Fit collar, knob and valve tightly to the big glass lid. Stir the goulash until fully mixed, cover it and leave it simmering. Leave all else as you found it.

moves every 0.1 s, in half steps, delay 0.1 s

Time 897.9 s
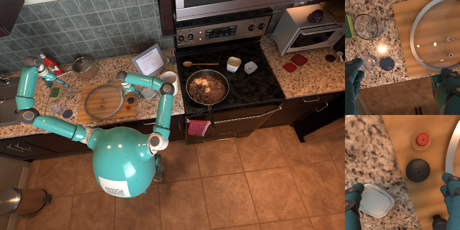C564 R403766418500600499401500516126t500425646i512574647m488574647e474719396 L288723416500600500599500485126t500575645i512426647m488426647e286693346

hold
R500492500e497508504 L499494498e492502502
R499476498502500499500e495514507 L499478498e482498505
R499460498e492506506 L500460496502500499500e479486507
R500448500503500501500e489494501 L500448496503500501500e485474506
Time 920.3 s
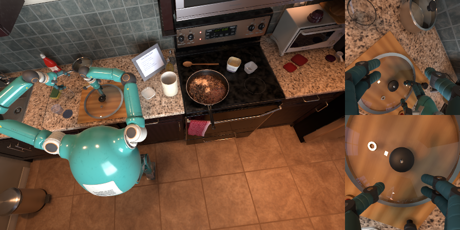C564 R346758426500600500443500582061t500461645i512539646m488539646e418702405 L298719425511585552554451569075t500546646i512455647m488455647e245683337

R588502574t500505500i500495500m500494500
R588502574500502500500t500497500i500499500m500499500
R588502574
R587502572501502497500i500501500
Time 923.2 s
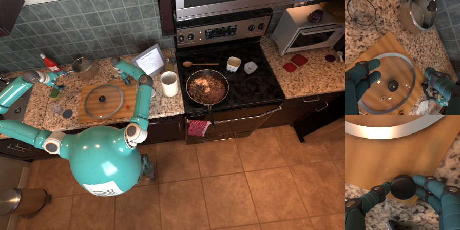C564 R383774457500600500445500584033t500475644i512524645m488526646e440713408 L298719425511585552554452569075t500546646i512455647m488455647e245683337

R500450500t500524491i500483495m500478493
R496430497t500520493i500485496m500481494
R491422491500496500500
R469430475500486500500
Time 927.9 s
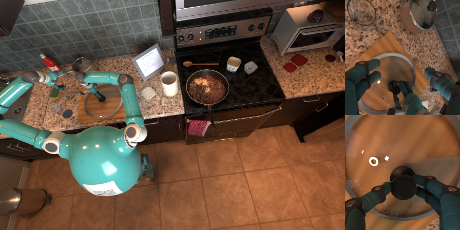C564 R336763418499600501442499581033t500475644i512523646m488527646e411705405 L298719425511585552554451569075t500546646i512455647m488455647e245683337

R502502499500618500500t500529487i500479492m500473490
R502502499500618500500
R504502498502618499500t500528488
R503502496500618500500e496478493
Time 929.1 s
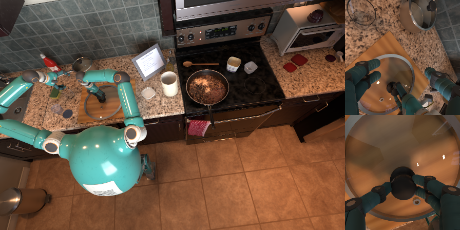C564 R337763418500600500590500456033t500475644i512523646m488526646e409693400 L298719425511585552554451568075t500546646i512455647m488455647e245682337

R497502499502618499500e489470483
R497502499500618500500
R496502500502618499500
R496502500502616499500
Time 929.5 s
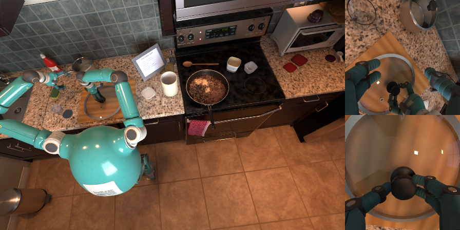C564 R338763418500600499512499401033t500475644i512523646m488527646e407686396 L298719425511585552554452569075t500546646i512455647m488455647e245683337

R496504502502616499500
R498504501502618499500
R497504504502618499500t500522492i500484495m500479493
R498504505502618499500t500508498i500494499m500493499
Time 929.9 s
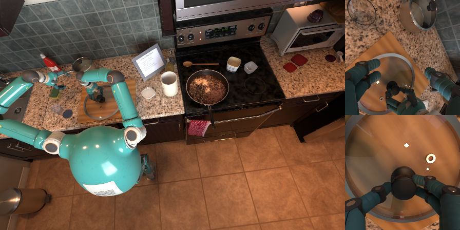C564 R337763417500600499440499420033t500475644i512523646m488526646e405682394 L298719425511585552554451569075t500546646i512455647m488455647e245683337

R498504505502602499500t500499500i500501500m500501500
R500504504502520499500t500498500i500502500m500502500
R501504506500432500500t500497500i500503500m500503500e505512511
R502502504498390501500t500497500i500503500m500504500
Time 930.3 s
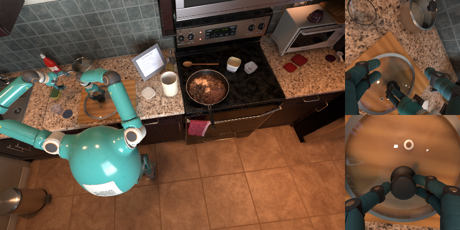C564 R337763418500600500409500459038t500473645i512526646m488529646e403680391 L298719425511585552554451569075t500546646i512455647m488455647e245683337

R501500502500380500500t500494500i500506500m500505500
R500500500500380500500i500506500m500503500
R499500498498382501500i500504500
R498500501498382501500
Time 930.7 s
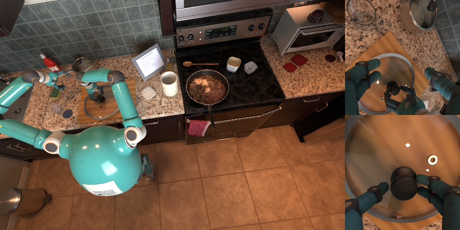C564 R337763418500600500475500403049t500467645i512532646m488533646e407686396 L298719425511585552554451569075t500546646i512455647m488455647e245683337

R501500502498382501500t500499501
R500500500500382500500e505522513
R500500500500382500500
R499500498498382501500
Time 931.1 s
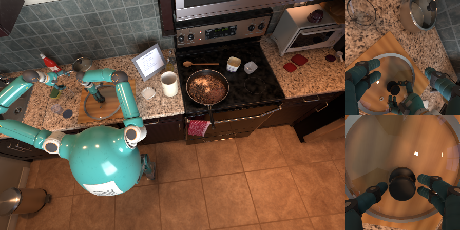C564 R337763418500600500559500419050t500466645i512533646m488533646e409691399 L298719425511585552554452569075t500546646i512455647m488455647e245683337

R500500500498382501500
R500500500500382500500e502516508
R498500501499380498500
R500500500499380498500
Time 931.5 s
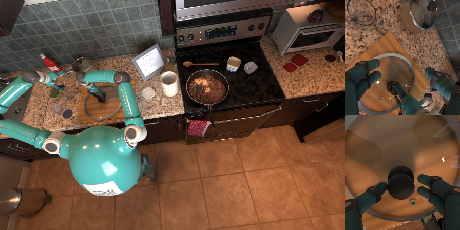C564 R337763418500600500600500495050t500466646i512533646m488533646e410696402 L298719425511585552554452569075t500546646i512455647m488455647e245683337

R500502500498382501500
R500500500498382501500
R500500500497382499500e503516505
R499500498499382498500
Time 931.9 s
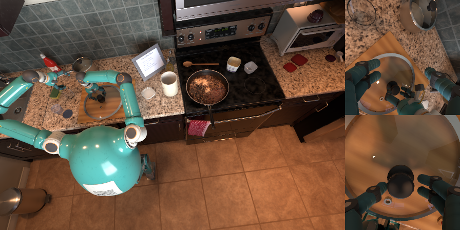C564 R337763418500600500574500567050t500466646i512533646m488533646e411700403 L298719425511585552554452569075t500546646i512455647m488455647e245683337

R500500500500382500500
R498500501498382501500
R500500500497382499500
R500502500499380498500t500505499i500497500m500497500e499510503
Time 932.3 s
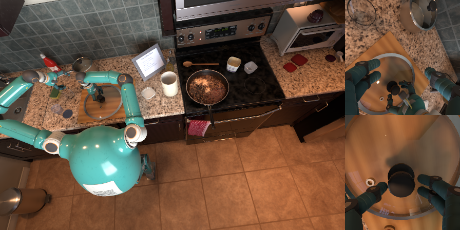C564 R337763418500600500484500599050t500466646i512533646m488533646e411704405 L298719425511585552554452569075t500546646i512455647m488455647e245683337

R500500500500382500500t500504500
R500500500498382501500t500510500i500489500m500489500
R500500500497390499500t500509498i500493499m500493499
R500500500499430498500t500502500i500498500m500498500
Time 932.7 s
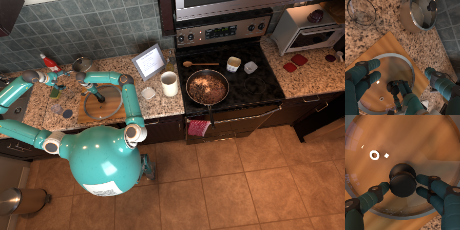C564 R337763418499600500413499550038t500473645i512528646m488527646e411707405 L298719425511585552554452569075t500546646i512455647m488455647e245683337

R500500500t500506498i500495499m500497499
R500500500500496500500t500518494i500485496m500487496
Rt500529488i500477493m500478493
Rt500531486i500475491m500477492
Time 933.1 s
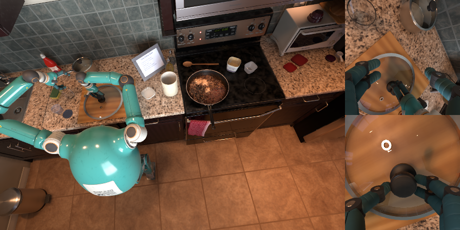C564 R337763418500600500405500531035t500474645i512527646m488525646e411707406 L298719425511585552554452569075t500546646i512455647m488455647e245683337

hold
R500500500500508500500i500475491
R500500500500550500500
R500500500500594500500
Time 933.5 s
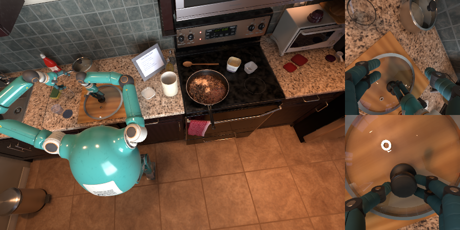C564 R337763418500600500406500533033t500475645i512526646m488524646e411707406 L298719425511585552554452569075t500546646i512455647m488455647e245683337

R500500500502614499500e499480494
R498500501503618501500
R499500503503620501500
R499500503500618500500
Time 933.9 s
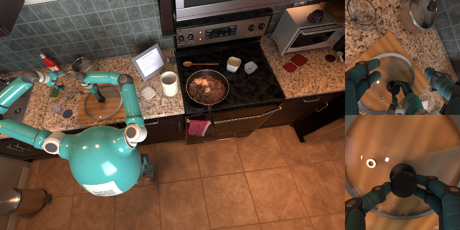C564 R337763418500600500467500594033t500475645i512526646m488524646e411704404 L298719425511585552554451569075t500546646i512455647m488455647e245683337

R499500503502618499500
R501500502502620499500e498476492
R501500502503620501500
R504500503503618501500
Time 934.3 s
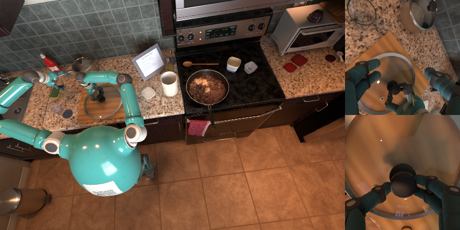C564 R337763418500600500553500585033t500475644i512526646m488524646e410700403 L298719425511585552554452569075t500546646i512455647m488455647e245683337

R503500501502618499500
R503500501502620499500
R500502500502620499500
R503502501502618499500
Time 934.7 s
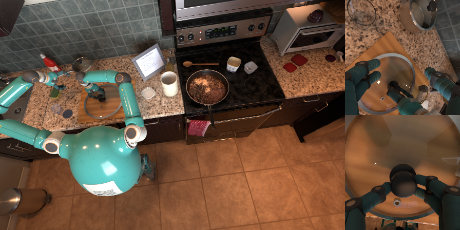C564 R337763418500600500597500523033t500475644i512526646m488524646e410697402 L298719425511585552554452569075t500546646i512455647m488455647e245683337

R504502498500618500500e494472488
R504502498500618500500
R504502498501618497500
R503502496501618497500
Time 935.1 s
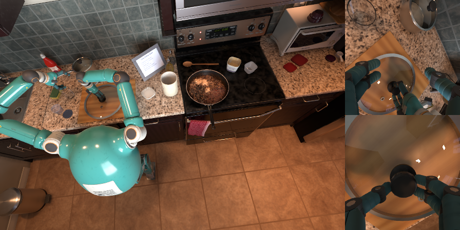C564 R337763418499600500579501439033t500475644i512526646m488524645e409692400 L298719425511585552554451569075t500546646i512455647m488455647e245682337

R503502496500620500500
R501502497500620500500
R500502496499618498500
R500502496499618498500
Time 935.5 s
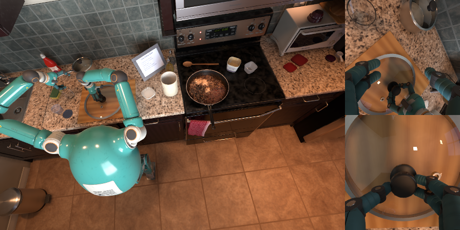C564 R337763419499600500491500400033t500475644i512526646m488524645e407686396 L298719425511585552554452569075t500546646i512455647m488455647e245683337

R500502496502618499500e484470477
R499502494502618499500t500523491i500481494m500483495
R497502495500618500500t500508498i500493499m500494499
R497502495500602500500t500499500i500501500m500501500
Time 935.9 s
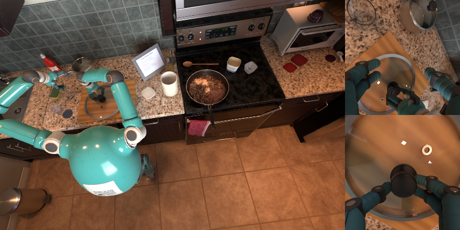C564 R337763419500600500417500444034t500475645i512526646m488524646e404680392 L298719425511585552554452569075t500546646i512455647m488455647e245683337

R498502496500520500500t500499500i500502500m500502500
R498502496498432501500t500498500i500504500m500504500
R497502499498390501500t500498500i500505500m500504500
R498502501500380500500t500496500m500505500
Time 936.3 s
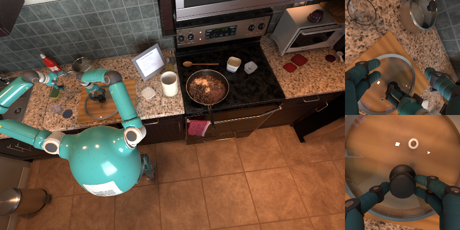C564 R337763418499600500414499450040t500471645i512528646m488527646e404681392 L298719425511585552554452569075t500546646i512455647m488455647e245683337

R498500501500380500500t500495500m500505500
R500500500497382499500t500497500e508524516
R500500500497382499500m500502501
R500500500500382500500
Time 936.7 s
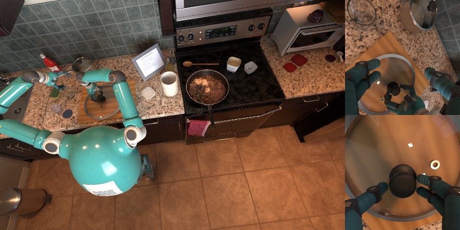C564 R337764418500600499496499400049t500466645i512532646m488532646e407688397 L298719425511585552554452569075t500546646i512455647m488455647e245683337

R500498500501382502500
R500500500498382501500
R498500501497380499500
R498500501500380500500i500501500e500518509
